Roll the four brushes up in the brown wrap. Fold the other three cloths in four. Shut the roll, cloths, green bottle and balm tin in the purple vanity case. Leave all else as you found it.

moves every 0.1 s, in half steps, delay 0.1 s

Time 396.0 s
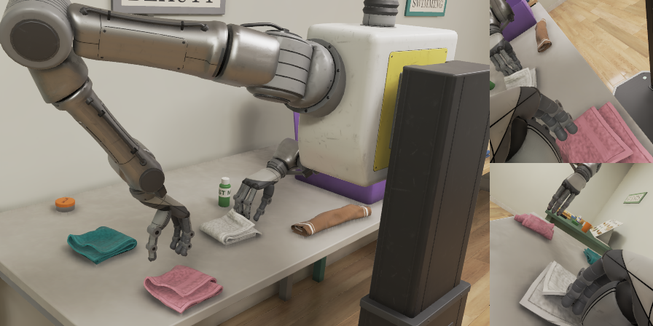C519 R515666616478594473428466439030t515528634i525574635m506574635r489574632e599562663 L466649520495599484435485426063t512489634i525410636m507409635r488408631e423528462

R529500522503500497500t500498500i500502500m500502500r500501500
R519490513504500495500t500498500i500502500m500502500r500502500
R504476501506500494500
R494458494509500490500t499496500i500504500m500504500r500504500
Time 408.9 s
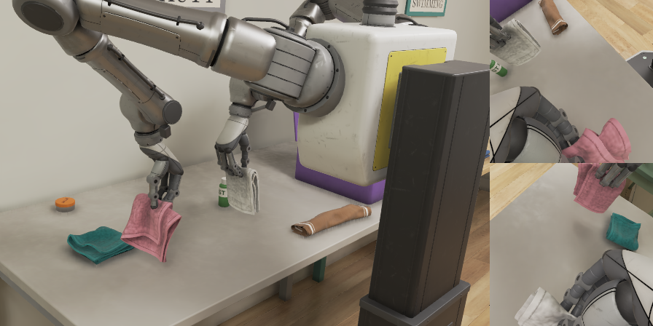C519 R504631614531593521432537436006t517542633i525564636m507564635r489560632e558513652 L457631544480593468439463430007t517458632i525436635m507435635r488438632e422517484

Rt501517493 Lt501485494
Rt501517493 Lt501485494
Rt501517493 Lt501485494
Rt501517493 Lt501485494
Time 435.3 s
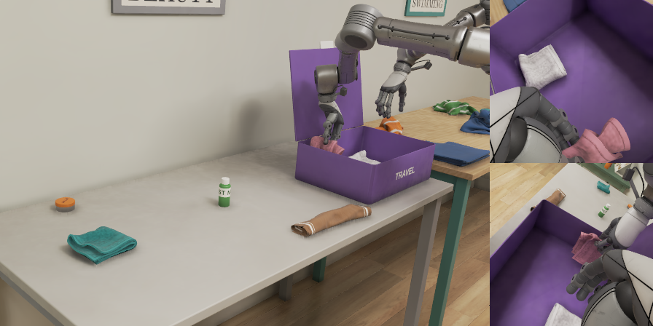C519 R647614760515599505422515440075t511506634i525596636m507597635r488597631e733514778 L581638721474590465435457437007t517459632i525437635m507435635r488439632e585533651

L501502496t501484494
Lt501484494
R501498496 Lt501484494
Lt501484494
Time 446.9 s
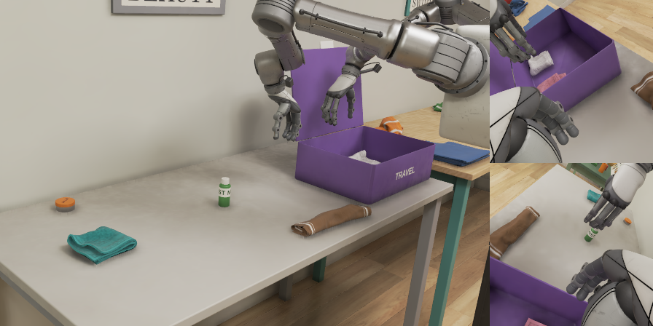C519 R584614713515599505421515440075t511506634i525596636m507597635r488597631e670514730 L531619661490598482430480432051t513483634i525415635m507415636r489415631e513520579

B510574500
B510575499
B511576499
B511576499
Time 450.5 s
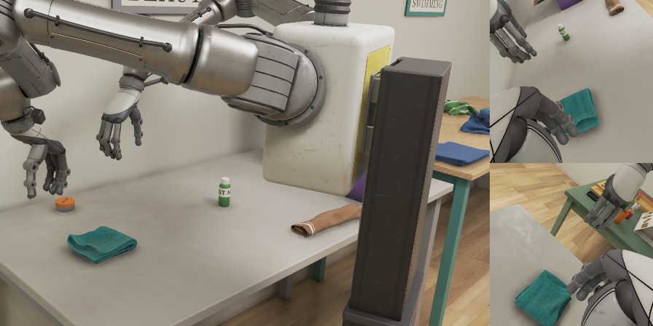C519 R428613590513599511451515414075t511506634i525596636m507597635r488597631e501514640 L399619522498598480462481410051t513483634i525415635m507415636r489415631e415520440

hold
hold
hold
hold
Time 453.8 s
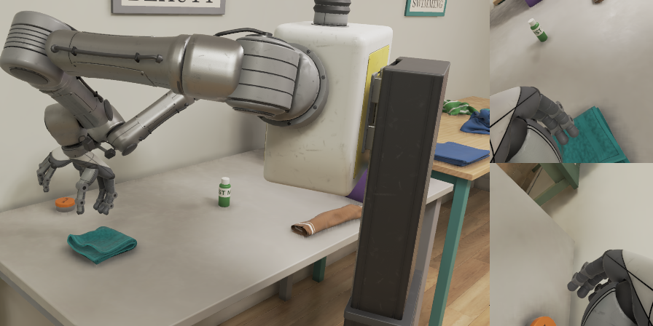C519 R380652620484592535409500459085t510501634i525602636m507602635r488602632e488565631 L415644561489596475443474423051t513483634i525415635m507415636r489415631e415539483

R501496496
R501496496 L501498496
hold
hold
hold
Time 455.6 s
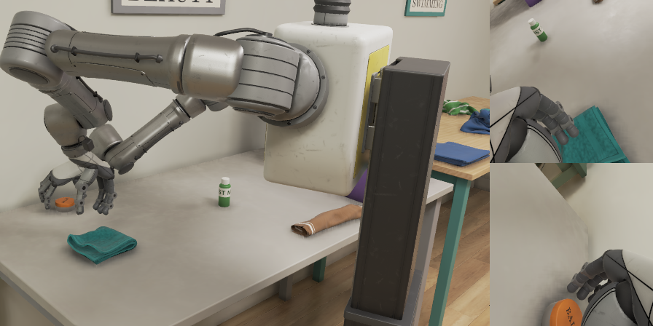C519 R378668626484592535409500459077t511505634i525597636m507598635r488598631e485577622 L415644561489596475443474423051t513483634i525415635m507415636r489415631e415539483

Rt500500501i500499500m500499500
Rt500498500i500501500
Rt500499500i500499500m500498500r500499500
Rm500499500r500497500
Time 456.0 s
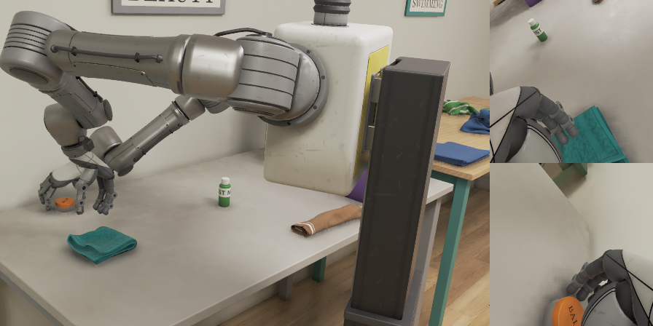C519 R378669626484592535409500459075t511506634i525597636m506596635r488598631e485577622 L415644561489596475443474423051t513483634i525415635m507415636r489415631e415539483

Rt500508500i500495500m500498500
Rt500501500i500499500
Rt500504500i500498500m500498500r500496500
Rt500499500r500499500
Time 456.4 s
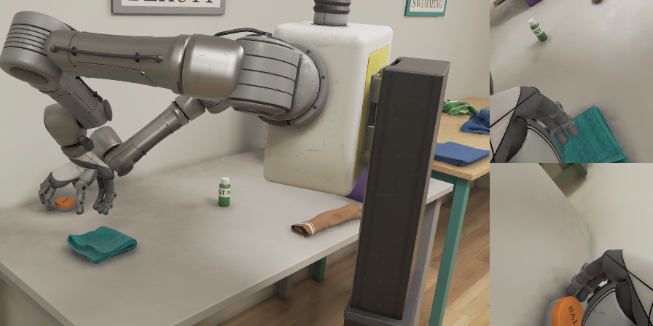C519 R378669626484592535409500459067t512511634i525593636m506594635r489593631e485577622 L415644561489596475443474422051t513483634i525415635m507415636r489415631e415539483

Ri500500499r500497500
Rt500506500i500496500m500498500
Rt500500499i500499500r500499500
Rt500502500i500497501r500499500
Rt500507500i500494500m500496500r500495500
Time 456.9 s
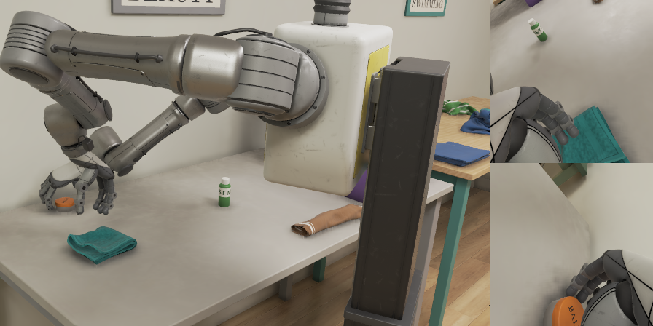C519 R378669626484592535409500459063t512512634i525591636m506592635r489592631e485577622 L415644561489596475443474423051t513483634i525415635m507415636r489415631e415539483

Rt500503500i500497500m500497500r500497500
Rt500501500i500500499m500499500r500497500
Ri500500499m500497500
Rt500501500i500498500m500498500r500498500
Rt501503500i500495501m500495500r500496500
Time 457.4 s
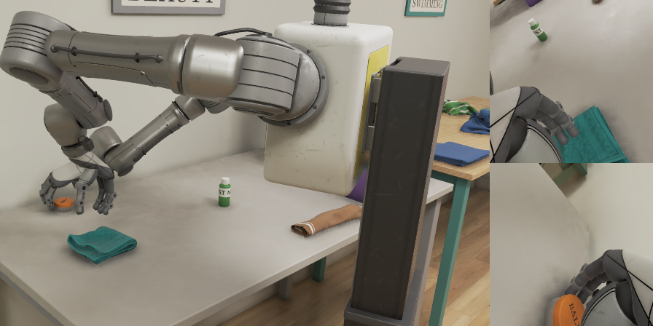C519 R378669626484592535409500459056t513515634i525587635m506588635r489588631e485577622 L415644561489596475443474423051t513483634i525415635m507415636r489415631e415539483

Rt500502500i500499501m500499500r500496500
Rt500507499i500496499m500498499
Rt501514498i500493499m500497499r500496500
Rt501517497i499491499m500495499
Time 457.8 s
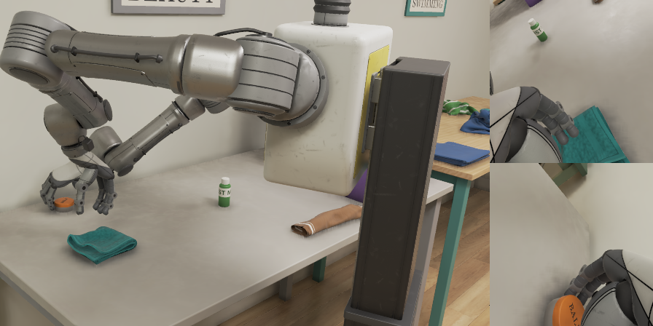C519 R378669626484592535409500459051t513518634i525584635m506586635r489583632e485577622 L415644561489596475443474423051t513483634i525415635m507415636r489415631e415539483

Rt501516497
Rt501516497i499489498m500493499r500498500
Rt501516498r500498500
Rt500516498
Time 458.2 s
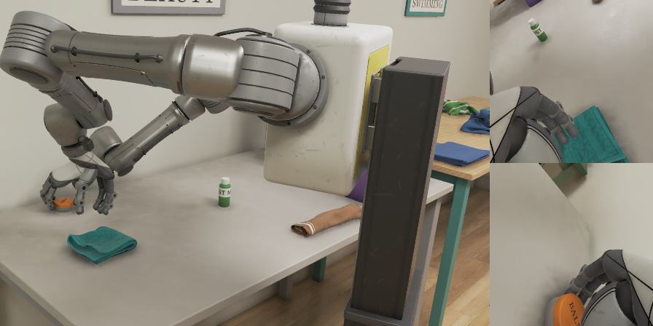C519 R378669626484592535409500459049t514520634i525584635m506586635r489580632e485577622 L415644561489596475443474423051t513483634i525415635m507415636r489415631e415539483

Rt501516497i499489499
Rt501517497i499490499
Rt501517497
Rt501517497
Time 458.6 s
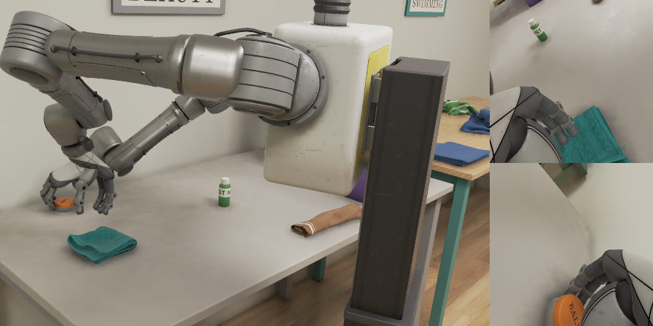C519 R378669626484592535409500459049t513519634i525584635m506585635r489579632e485577622 L415644561489596475443474423051t513483634i525415635m507415636r489415631e415539483

Rt501517497
Rt501517497
Rt500517497
Rt500517497
Rt500517497
Rt500517497
Rt500517497
R506498496t500517497
R508498496t500517497
Rt500517497
Rt500517497
Rt500517497
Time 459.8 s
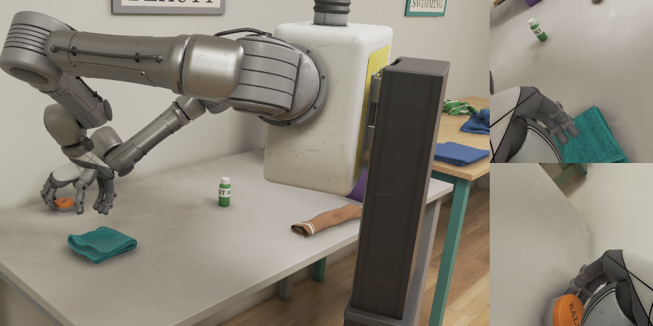C519 R378669626484592535409500459049t513519634i525584635m506585635r489579632e485578622 L415644561489596475443474423051t513483634i525415635m507415636r489415631e415539483

Rt500517497
R506490496t500517497 L503498499
R508474494t500517497 L504500501
R511458493t500517497 L505502504
R512446489t500517497 L508502507
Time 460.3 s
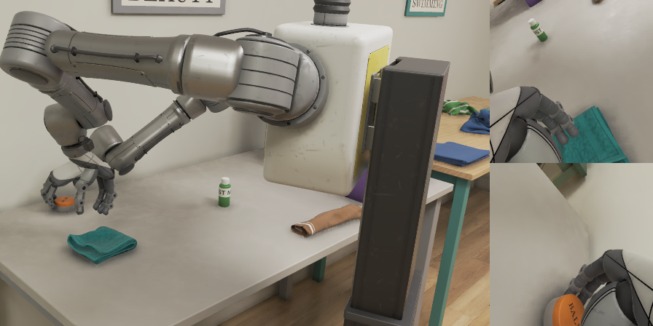C519 R379666626484592535409500459049t513519634i525584635m506585635r489579632e487575626 L415644561489596475443474422051t513483634i525415635m507415636r489415631e416540484

R514442488t500517497e505456525 L510504508
R517444487t500517497e505456523 L510504508
R524450491500502500500t500517497e511464525 L512506508
R533450496500504500500t500517497 L511506510
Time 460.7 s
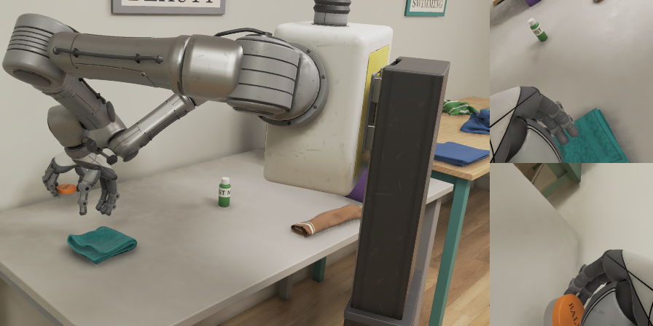C519 R381655623484592536409500459049t513519634i525584635m506585635r489579632e490566633 L417645563489596475443474423051t513483634i525415635m507415636r489415631e416541486

R544452500500508500500t500517497 L513506513497500501500
R553450505500510500500t500517497 L515506513
R560452509499510497500t500517497 L517506514
R563452512499512497500t500517497 L517508514
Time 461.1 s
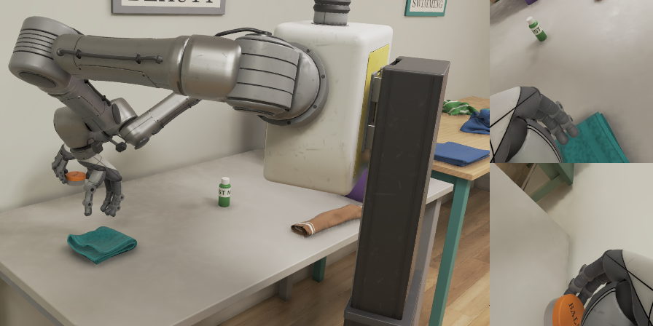C519 R392644625486592537406500465049t513519634i525584635m506585635r489579632e499560642 L420647567489596474443472423051t513483634i525415635m507415636r489415631e418542490

R565454513500512500500t500517497 L517508514499502502500
R568458512500512500500t500517497 L515510513
R566460511501512498500t500517497 L513508513e510508522
R561462512501510498500t500517497e538466525 L515510513e512512523
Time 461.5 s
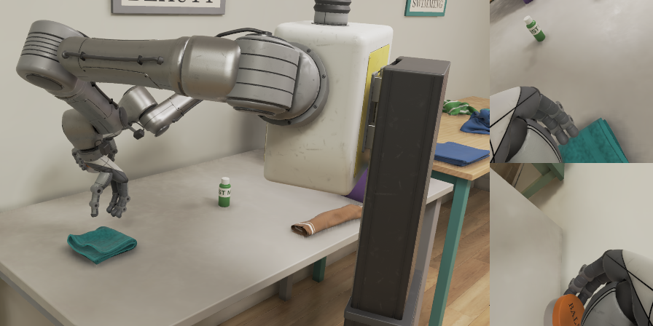C519 R405636627488592537404499472049t513519634i525584635m506585635r489579632e511555650 L422649570488596473442471424051t513483634i525415635m507415636r489415631e419544494

R563462512501510498500t500517497 L513508513
R567462513501510498500t500517497 L513510513
R570464512499512497500t500517497 L513510513499500502500
R572464513498512499500t500517497 L515510513
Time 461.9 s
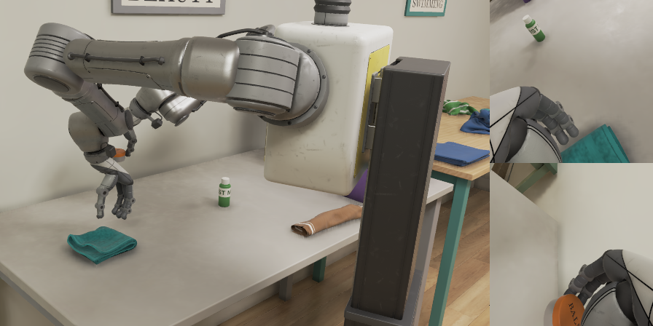C519 R418628630492592538402500479049t513519634i525584635m506585635r489579632e522548655 L425652573488596473442471424051t513483634i525415635m507415636r489415631e421546498

R571466515500510500500t500517497 L515512513
R567468513501510498500t500517497 L511512510
R561472512501508498500t500517497 L510514508
R554478509501506498500t500517497e539472509 L507516504
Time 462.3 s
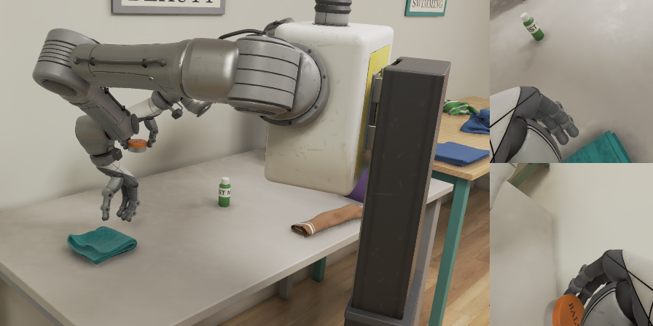C519 R433621633494592538401499487049t513519634i525584635m506585635r489579632e535543659 L427654576487595473442471424051t513483634i525415635m507415636r489415631e423549501

R546482509t499517497 L504522501t500499500i500501500m500501500
R538486506t499517497 L503530499
R530490504t499517497 L501536496t500497500r500502500
R524492504t499517497 L499540496t500499500i500502500m500502500e513536513
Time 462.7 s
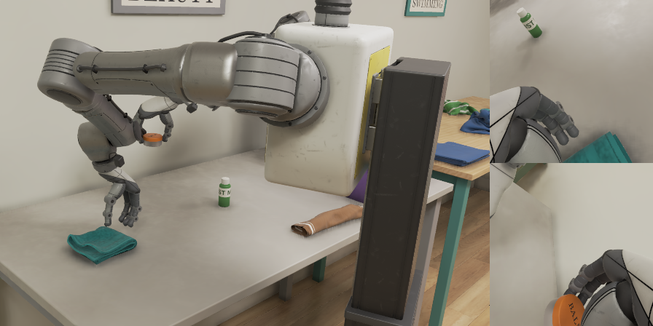C519 R442618635495592539401500489049t513519634i525584635m506585635r489579632e542539660 L428660577487595473442471424050t513482634i525416635m507416636r489415631e424554502

R515494499t499517497 L499530496e511526512
Rt499517497 L501514496e506518506
R503498497t499517497m501494499
Rt499517497
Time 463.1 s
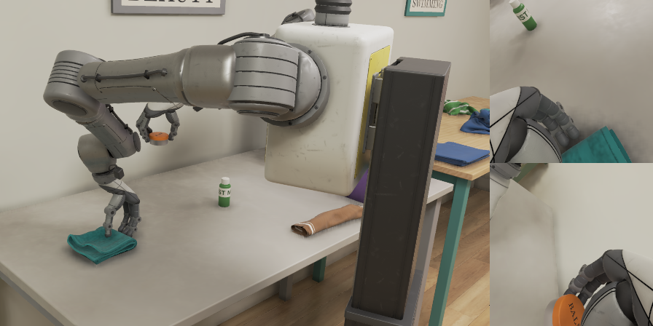C519 R444617636496592539401500489049t513519634i525584635m506585635r489579632e544538660 L428666577487595473442471424047t513481634i525418635m507418636r489417631e425557503

Rt499517497
Rt499517497m500494499
R501498498t499517497
R498498499t499517497
Rt499517497
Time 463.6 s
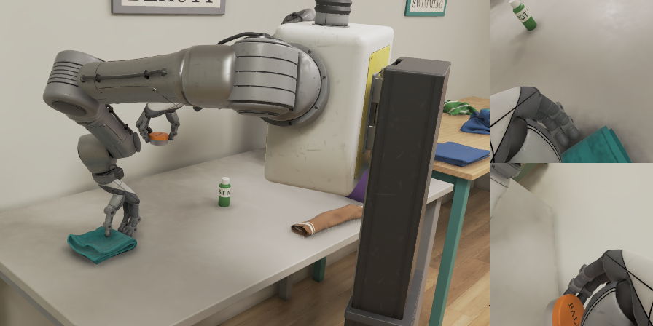C519 R444617636496592539401500489049t513519634i525584635m507585635r489579632e544538660 L428666577487595473442471424047t513481634i525418635m507418636r489417631e425557503

Rt499517497
Rt499517497
Rt499517497
Rt499517497
Rt499517497 L501500496
Rt500517497 L501504496503500499500
Rt500517497 L501508496
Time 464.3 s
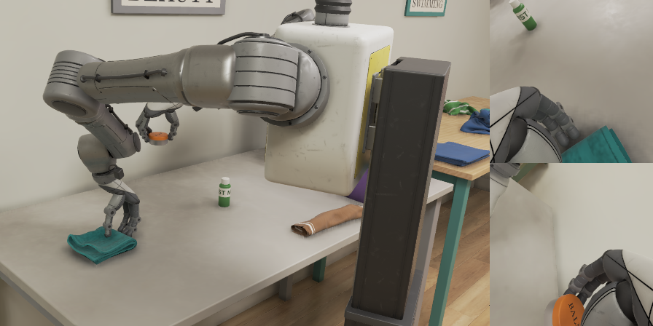C519 R444617636496592539401500489049t513519634i525584635m507585635r489579632e544538660 L427666576487595473442471424047t513481634i525418635m507418636r489417631e425558503

Rt500517497 L501508496503498499500
Rt500517497 L503506497503500499500
Rt500517497 L501504496503500499500t500499500
Rt500517497 L501502496
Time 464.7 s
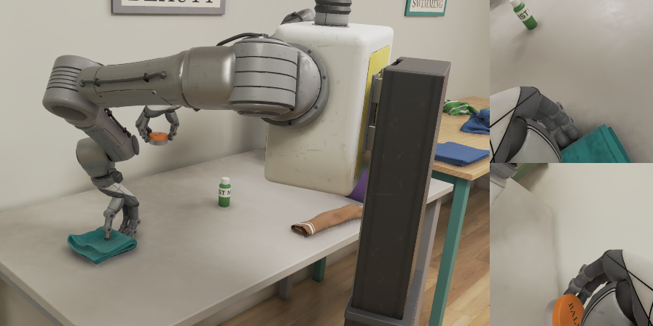C519 R444617636496592539401500489049t513519634i525584635m507585635r489579632e544538660 L427668576488596475442473423047t513481634i525418635m507418636r489417631e425560502

Rt500517497 L501500496500500500500t500498500i500502500m500502500r500502500
Rt500517497 L501500496497500501500t500497500r500505500
Rt500517497 L499500496497500503500t501491498i499505499m500503499r500506500
Rt500517497 L498498493494500504500t501484497i499508499m500504499r500506500
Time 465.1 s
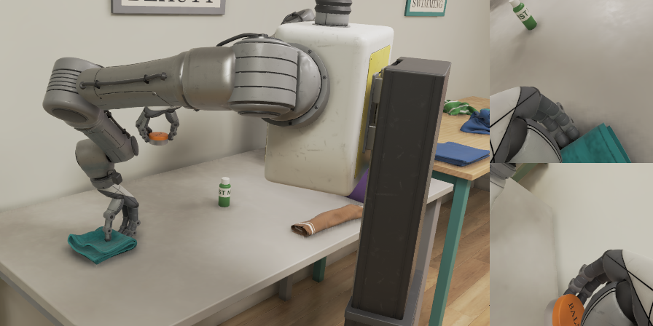C519 R444617636496592539401500489049t513519634i525584635m507585635r489579632e544538660 L427668576488596474442472423043t514479634i525420635m507420635r489420631e425560502

Rt500517497 L498498493494500504500t502478495i499512498m500507499
Rt500517497 L500498494494500504500t501483496m500506499r500503500
Rt500517497 L500498494494500504500t500488497i500508499m500506499r500504500
Rt500517497 L500498494494500504500t499492498i500506499m500505499r500505500
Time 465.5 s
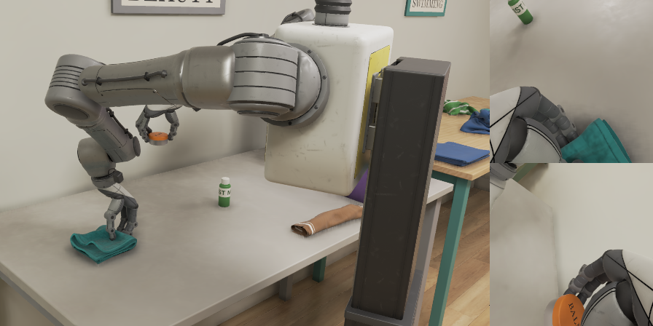C519 R444617636496592539401500489049t513519634i525584635m507585635r489579632e544538660 L426668575485594470443467424015t517460630i524431634m507427634r489426631e426558504

Rt500517497 L499500496494500506500t499494499i500506499m500505500r500505500
Rt500517497 L499500496494500506500t499494499m500504500r500504500
Rt500517497 L499498496492500506500t499493498i499506499m500505500r500504500
Rt500517497 L500498494492500506500t499494498r500504500
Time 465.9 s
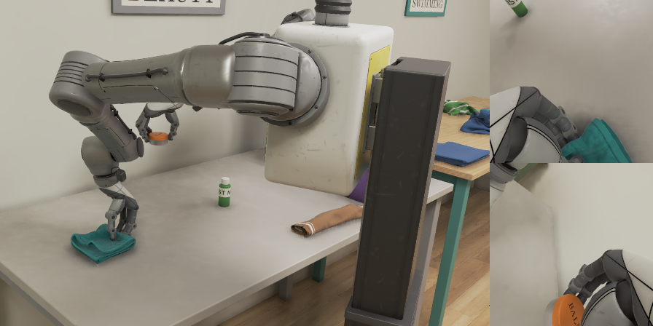C519 R444617636496592539401500489049t513519634i525584635m507585635r489579632e544538660 L426668575482592466445461426010t517458631i524433634m507430634r489431632e428557507

Rt500517497 L500500494491500508500t500492498i499507499m500505499r500504500
Rt500517497 L502500494489500509500t500491498
Rt500517497 L501500496486500510500t500490497i500508498m500505499r500503500
Rt500517497 L501500496489500509500t500488496i500509498m500505499r500503499
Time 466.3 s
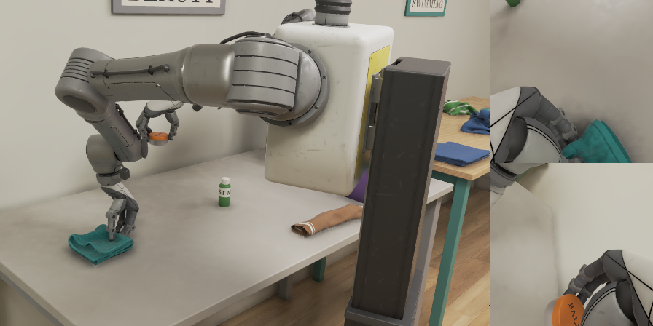C519 R444617636496592539401500489049t513519634i525584635m507585635r489579632e544538660 L425668574477588459447453429009t517459632i524434635m507433635r489434632e431557511

Rt500517497 L499500496492500506500t500489496r500504499
Rt500517497 Lt500490497i499507498
Rt500517497 Lt500493498i499505498r500503500
Rt500517497 Lt500496499i500504499m500503499
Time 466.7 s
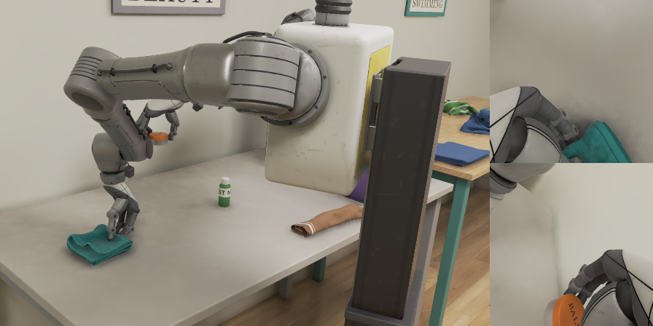C519 R444617636496592539401500489049t513519634i525584635m507585635r489579632e544538660 L425669574474585454449448432008t517459633i524435635m507434635r489436632e432557513

Rt500517497 L501498496t500490497i499507498m499504499
Rt500517497 Lt501487495i499509497m499505498
Rt500517497 Lt501484495i499510497m500506498r500502499
Rt500517497 Lt501484494
Rt500517497 L501496496t501484494
Rt500517497 Lt501484494i499511496m499506498r500503500e506498508
Rt500517497 Lt501484494
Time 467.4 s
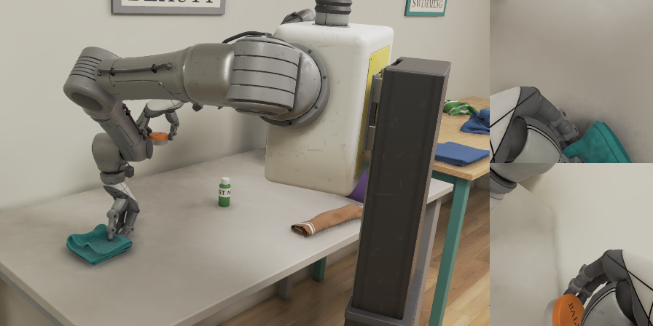C519 R444617636496592539401500489049t513519634i525584635m507585635r489579632e544538660 L425668573474585454449448432007t517459633i525436635m507435635r489437632e432556514

Rt500517497 L503496499t501483494
Rt501517497 Lt501483494
Rt501517497 L501496496t501483494
Rt501517497 Lt501483493m500507497
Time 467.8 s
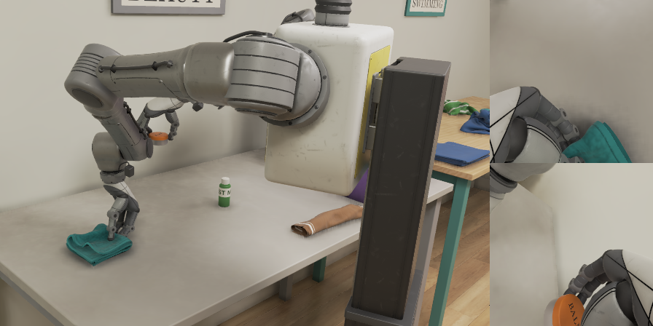C519 R444617636496592539401500489049t513519634i525584635m507585635r489579632e544538660 L425668573474585454449448432007t517459633i525436635m506435635r489438632e432555514

Rt501517497 Lt501483493r500503499
Rt501517497 Lt501483493
Rt501517497 Lt501483494
Rt501517497 Lt501483494
Rt501517497 Lt501483493
Rt501517497 L501492496t501483493i498511496
Rt501517497 L500482494503500499500t501483493
Rt501517497 L497474491505498497500t501483493
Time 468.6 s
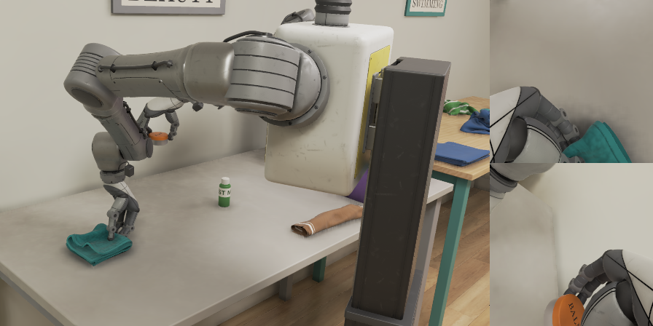C519 R444617636496592539401500489049t513519634i525584635m507585635r489579632e544538660 L425667573474585454449448432007t517459633i525436635m507435635r489438632e431554513

Rt501517497 L494466487506498496500t501483493
Rt501517497 L492462485506496496500t501483493
Rt501517497 L493460483505496497500t501483494
Rt501517497 L492460480505496497500t501483494
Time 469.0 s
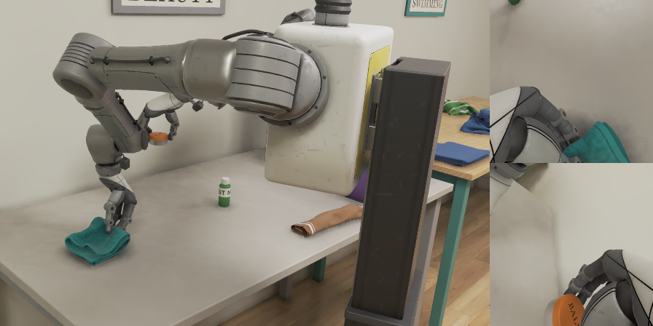C519 R444617636496592539401500489049t513519634i525584635m507585635r489579632e544538660 L424660571477588457449452429006t517459633i525436635m507435635r489439632e427547508

Rt501517497 L490458478505496497500t501483494
Rt501517497 L487458475503496497500t501483493
Rt501517497 L488458473503494497500t501483493e485468474
Rt501517497 L488458473503494497500t501483493
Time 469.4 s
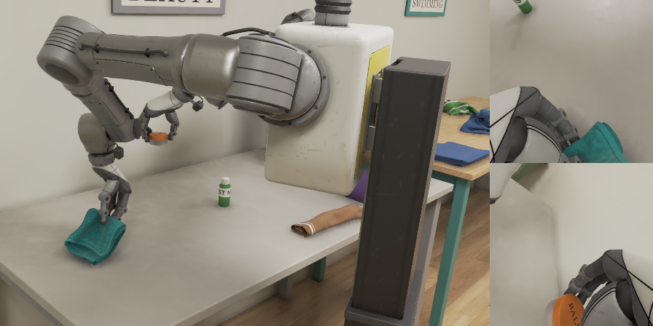C519 R444617636496592539401500489049t513519634i525584635m507585635r489579632e544538660 L421652567480589460450455426006t517458633i525436635m507435635r489439632e423539501

Rt501517497 L487456475503496497500t501483494
R501498496t501517497 L490458474503496497500t501483494
Rt501517497 L489456475503494497500t501483494
Rt501517497m499494499 L491458476503494497500t501483493
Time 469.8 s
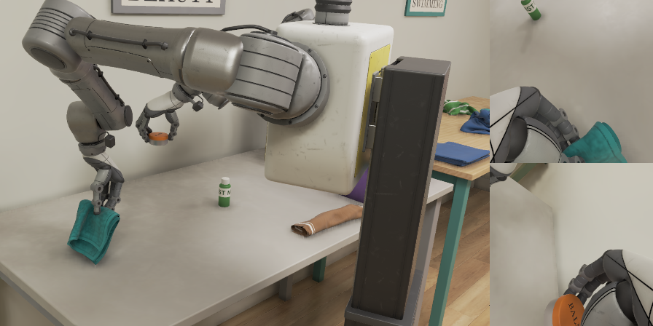C519 R444617636496592539401500489049t513519634i525584635m507585635r489579632e543538660 L419643562483591461452458423006t517458633i525436635m507435635r489439632e419532494

Rt501517497 L491458476503494497500t501483493
Rt501517497 L489458475504494499500t501483493e493472470
Rt501517497m500494499 L489456475504496499500t501483494e495470471
Rt501517497 L491458476503496497500t501483494e495476471
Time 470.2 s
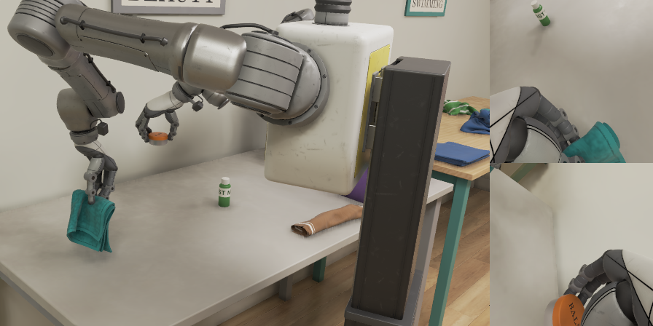C519 R444617636496592539401500489049t513519634i525584635m506585635r489579632e544538660 L416635558485592463455461420006t517458633i525436635m507435635r489439632e418525486

Rt501517497 L488458477503494497500t501483494
Rt501517497 L488460477503494499500t501483493i498512496
Rt501517497 L487460475503496499500t501483493r500503499
Rt501517497 L485458474503496497500t501483493
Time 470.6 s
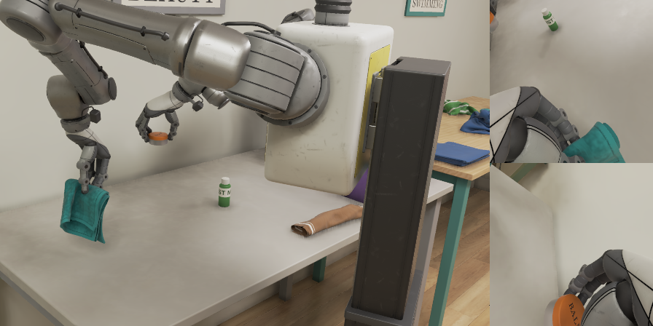C519 R444617636496592539401500489049t513519634i525584635m506585635r489579632e544538660 L413626554488593465457463418006t517458633i525435635m507435635r489439632e417519479

Rt501517497 L485456474505494497500t501483493
Rt501517497 L485456474505494497500t501483493
Rt501517497 L486456472503494499500t501483493e500480468
Rt501517497 L485458474503494499500t501483493e501482471
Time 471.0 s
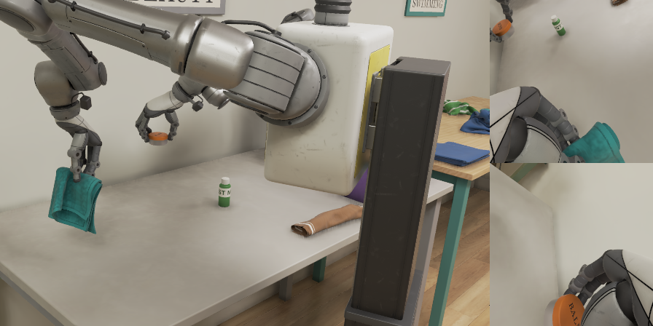C519 R444617636496592539401500489049t513519634i525584635m506585635r489579632e544538660 L410618549491594468459467415006t517458633i525435635m507435635r488439632e416515470

Rt501517497 L487460477503496499500t501483493e501486471
Rt501517497 L487464477503496499500t501483493e500490473
Rt501517497 L488466479503496499500t501483493e500492475
Rt501517497 L489472482503496499500t501483493e500496481
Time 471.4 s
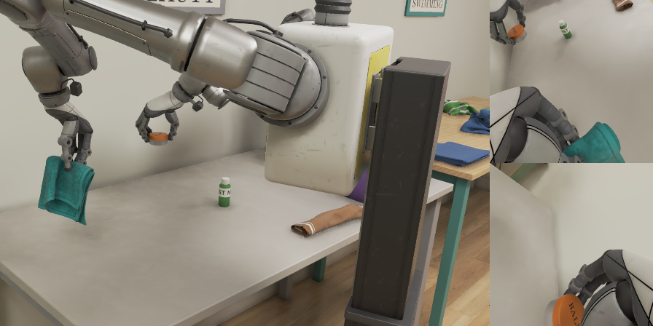C519 R444617636496592539401500489049t513519634i525584635m506585635r489579632e544538660 L407610544493595469462469413006t517458633i525435635m507435635r488439632e416511463

Rt501517497 L492480485503498499500t501483493e500498487
Rt501517497 L495486490t501483493
Rt501517497i498489498 L499492496500498500500t501483493
Rt501517497 Lt501483493
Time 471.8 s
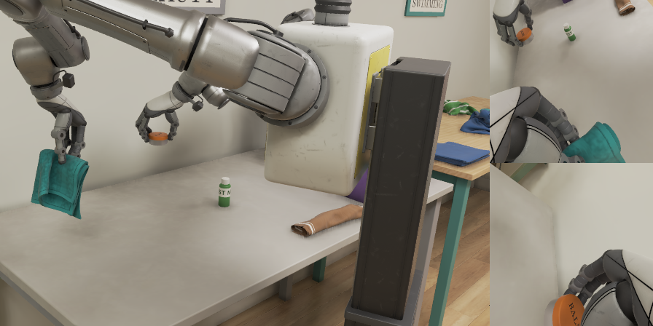C519 R444617636496592539401500489049t513519634i525584635m506585635r489579632e544538660 L405606542494595471463470412006t517458633i525435635m507435635r488439632e417510461

Rt501517497 Lt501483493
Rt501517497 Lt501483493
Rt501517497 Lt501483493 B500500497
Rt501517497 Lt501483493 B500500486
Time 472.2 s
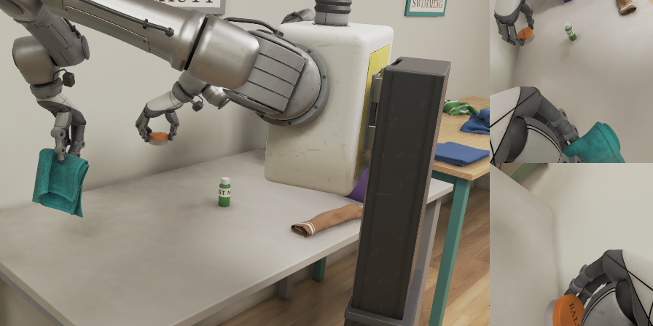C519 R444617636496592539401500489049t513519634i524584635m506585635r489579632e544538660 L405606542494595470463470412006t517458633i525435635m507435635r488439632e417510461

Rt501517497 Lt501483493 B500500470
Rt500517497 Lt501483494 B500500454
Rt500517497 Lt501483494 B500500441
Rt500517497 Lt501483493 B500500433
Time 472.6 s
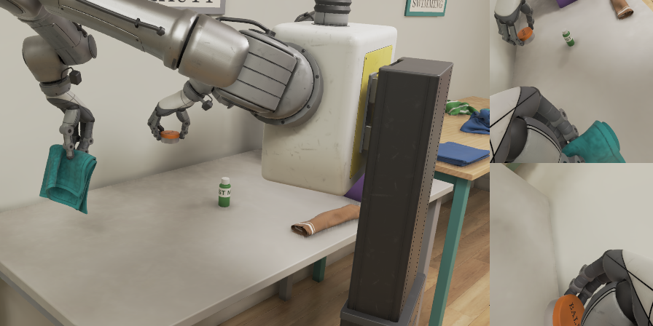C519 R458617646500592539400500499049t513519634i524584635m506585635r489579632e564538659 L410606556491595471454470416006t517458633i525435636m507435635r488439632e413510478

Rt500517497 Lt501483493m500508497 B500500430
Rt500517497 Lt501483493 B500500433
Rt500517497 Lt501484493 B500500439
Rt500517497 Lt501484493 B500500450
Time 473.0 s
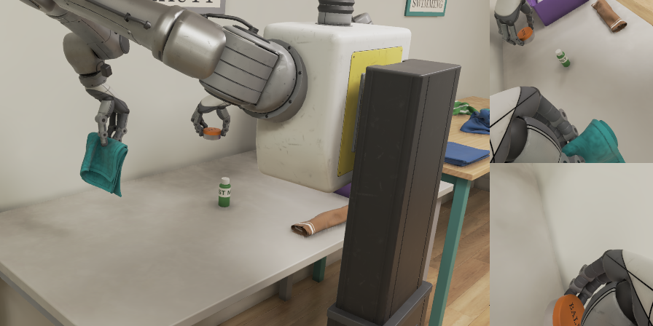C519 R492617663508592538402500521049t513519634i524584635m506585635r489579632e594538654 L426606587485595473437470428006t517458633i524435636m507436635r488439632e411509506

Rt500517497 Lt501483493 B500500465
Rt500517497 Lt501483494 B500500482
Rt500517497 Lt501483494 B498495495
Rt500517497 Lt501483494 B495485501
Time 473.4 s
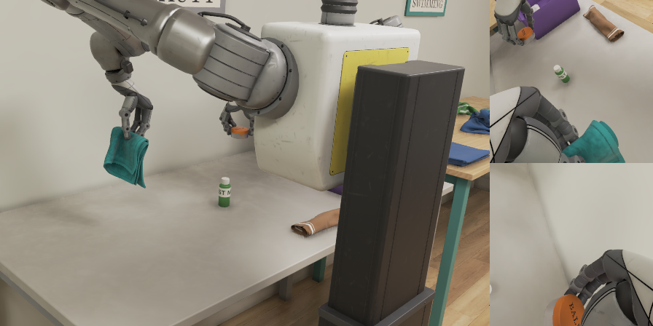C519 R503617667510592537404500527049t513519634i524584635m506585635r489579632e605538651 L432606595483595475433470432006t517458633i524436635m507436635r488439632e412509515

Rt500517497 Lt501483493 B490472501
Rt500517497 Lt501483493i499513495r500503499 B485461501
Rt500517497 Lt501483493 B482451501
Rt499517497 Lt501483493 B480444501
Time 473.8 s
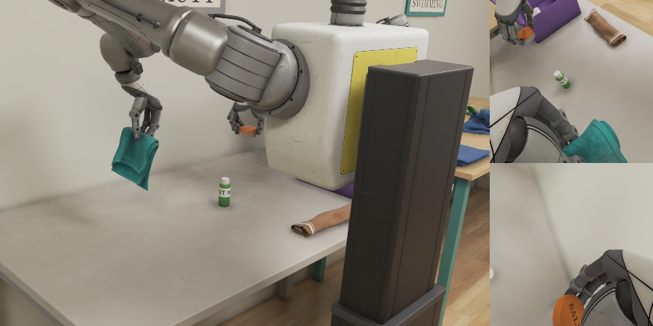C519 R514617672511592538404500527049t513519634i524584635m506585635r489579632e619538658 L443606599484595475433470432006t517458633i524436635m507436636r488439632e427509522

Rt499517497 Lt501483494 B478441500
Rt499517497 Lt501483494 B478442500
Rt499517497 Lt501483494 B480446501
Rt499517497 Lt501483493 B484454501
